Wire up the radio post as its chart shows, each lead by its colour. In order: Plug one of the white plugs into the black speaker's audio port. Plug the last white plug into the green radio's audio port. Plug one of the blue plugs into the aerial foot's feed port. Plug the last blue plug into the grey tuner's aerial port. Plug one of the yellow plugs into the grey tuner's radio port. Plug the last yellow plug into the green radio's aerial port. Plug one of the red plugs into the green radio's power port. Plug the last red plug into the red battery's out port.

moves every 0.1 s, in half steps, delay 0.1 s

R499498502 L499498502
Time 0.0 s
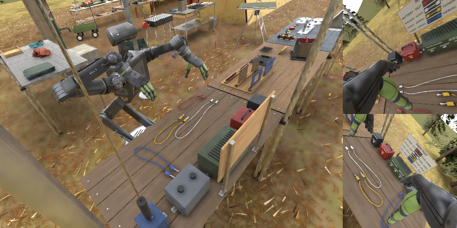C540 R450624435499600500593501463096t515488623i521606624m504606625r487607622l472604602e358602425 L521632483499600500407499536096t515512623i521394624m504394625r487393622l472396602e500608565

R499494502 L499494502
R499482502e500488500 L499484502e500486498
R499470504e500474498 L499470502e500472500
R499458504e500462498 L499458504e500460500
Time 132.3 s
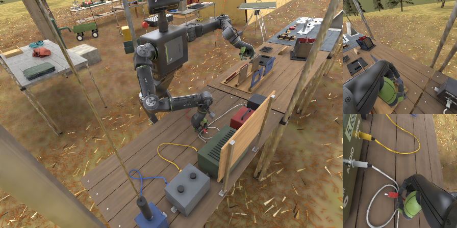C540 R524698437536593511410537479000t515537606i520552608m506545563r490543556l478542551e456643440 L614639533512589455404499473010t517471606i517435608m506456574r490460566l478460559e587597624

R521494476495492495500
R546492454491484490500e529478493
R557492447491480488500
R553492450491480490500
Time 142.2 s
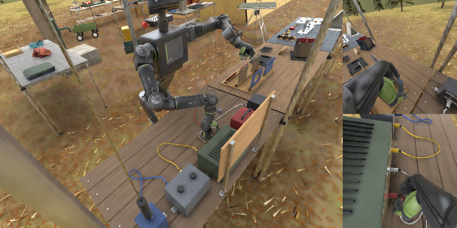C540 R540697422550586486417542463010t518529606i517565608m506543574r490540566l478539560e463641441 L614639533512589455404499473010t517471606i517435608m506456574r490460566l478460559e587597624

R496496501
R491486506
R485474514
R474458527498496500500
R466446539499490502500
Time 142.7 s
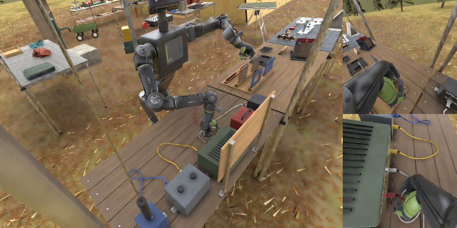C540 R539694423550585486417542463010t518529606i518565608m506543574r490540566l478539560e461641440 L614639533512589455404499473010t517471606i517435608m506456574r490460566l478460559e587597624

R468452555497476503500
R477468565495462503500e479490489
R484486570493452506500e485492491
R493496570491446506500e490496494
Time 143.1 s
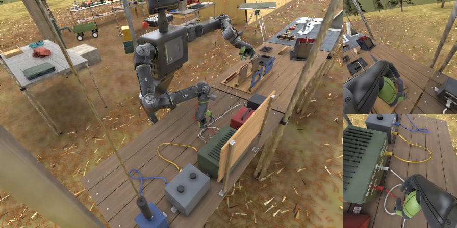C540 R533685435550586492424540448010t518529606i518565608m506543574r490540566l478539560e455639437 L614639533512588455404499473010t517471606i517435608m506456574r490460566l478460559e587597624

R495500571491444504500e493498498
R495500571492444502500e493498498
R493500570492444502500e493498498
R493500570490444500500e495496497
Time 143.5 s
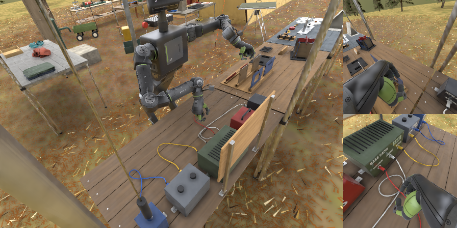C540 R532685453547588509456532416010t518529606i518565608m506543574r490540566l478539560e453638437 L614639533512589455404499473010t517471606i517435608m506456574r490460566l478460559e587597624

R493500570489444499500e500496498
R495502569491444498500e500498498
R495502571491444498500e502498500
R495500571491444496500e502496500
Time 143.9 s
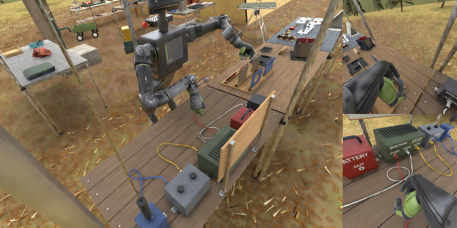C540 R531685469541589521496525403010t518529606i518565608m506543574r490540566l478539560e454637436 L614639533512589455404499473010t517471606i517435608m506456574r490460566l478460559e587597624

R495500569493444496500e502496500
R495500569493444496500e504498499
R495500569494444493500e506496499
R495500571494444493500e508496498
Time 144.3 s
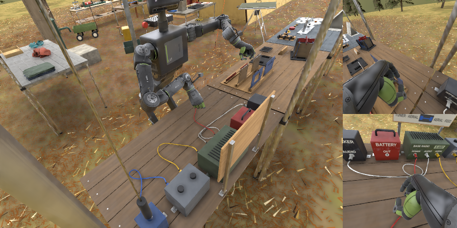C540 R530686485532590531537518409010t518529606i518565608m506543574r490540566l478539560e455637436 L614639533512589455404499473010t517471606i517435608m506456574r490460566l478460559e587597624

R495500571494444493500e510496500
R496498569496444491500e510494500
R496498569498444490500e512492499
R495500571498446490500e516492500
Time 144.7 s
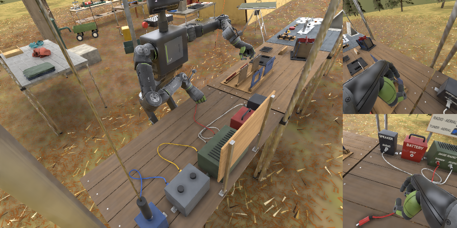C540 R530686499523590538569512429010t518529606i518565608m506543574r490540566l478539560e457636436 L614639533512589455404499473010t517471606i517435608m506456574r490460566l478460559e587597624

R495504571498446490500e521494501
R496512567500444490500e523492502
R497530554501446489500e516492500
R497542540502448491500
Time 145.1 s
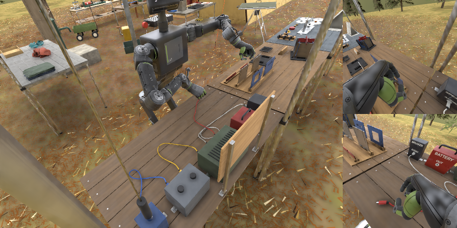C540 R529688517510589545595504469010t518529606i518565608m506543574r490540566l478539560e462634437 L614639533512589455404499473010t517471606i517435608m506456574r490460566l478460559e587597624

R499540519500460494500
R499528504501474496500
R498512499501488498500
R498502499
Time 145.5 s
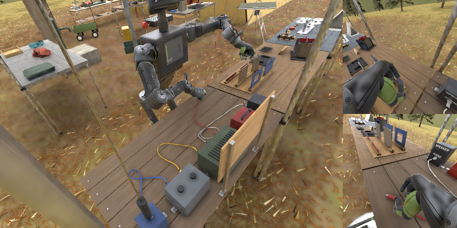C540 R529696521502588547600500495010t518529606i518565608m506543574r490540566l478539560e464633436 L614639533512589455404499473010t517471606i517435608m506456574r490460566l478460559e587597624

hold
hold
R497510505t500501499i500498499
R498522507t500505498i501495498m500500498r500500498l501500498
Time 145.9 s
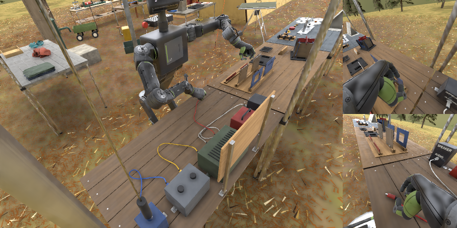C540 R528697521502588547600500496009t518530606i518564608m506543574r490540566l478539560e464634437 L614639533512589455404499473010t517471606i517435608m506456574r490460566l478460559e587597624

R498526509500498498500t500501499i500498499m500500499r500500499l501500500
R498524509t500505498i501495498m500500498r500500498l500500498
R497524505t500500501i500499500m500500501r500500501l500500501
R496524501t501504499i501495499m500500499r500501499l500500499
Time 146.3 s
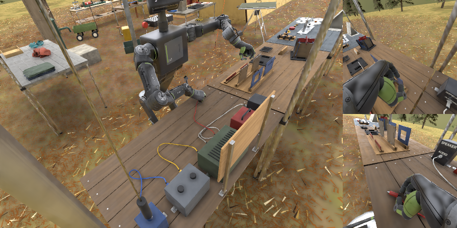C540 R529703523502588547600500497002t518534605i518559606m507543573r490540565l479539558e463638439 L614639533512589455404499473010t517471606i517435608m506456574r490460566l478460559e587597624

R498518499t500498502i500503502m500500502r500500501l500500501
R498512499502500500500i499503502r500500501
hold
hold
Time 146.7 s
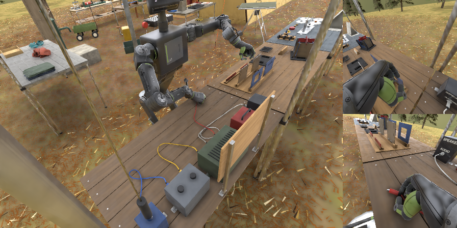C540 R528706523502588547600499497004t518533606i518561608m507543574r490540566l478539559e462640440 L614639533512589455404499473010t517471606i517435608m506456574r490460566l478460559e587597624

hold
Rt499499500
R498500500i500501500
R498502500t499498500
R498504500
Rt499499501
hold
Ri499502501
Rt499499502
Rt499504501i500496501
hold
Rt500504500i501495500
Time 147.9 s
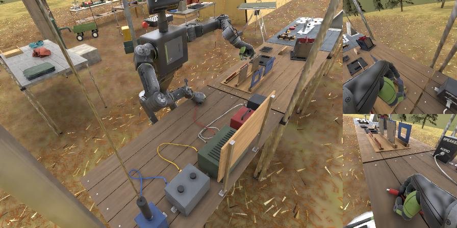C540 R529706523502588547600500497004t518533606i518560608m507543575r490540566l478539559e462640440 L614639533512589455404499473010t517471606i517435608m506456574r490460566l478460559e587597624

Rt500503500i501495500
Ri501495500
Ri499500500
Rt499502498i500496498m500500499r500500499
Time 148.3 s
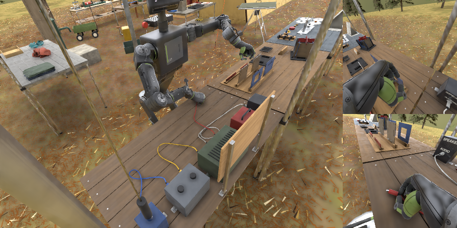C540 R529706523502588547600499497000t518536606i519556608m507543575r490540566l478539559e462640440 L614639533512589455404499473010t517471606i517435608m506456574r490460566l478460559e587597624

Rt500507496i501492495m500500497r500500497l501500497
Rt501510494i502488494
R496494499t501510495m500500497r500500497e508492498
R496484499m500500497r500500497l501500498
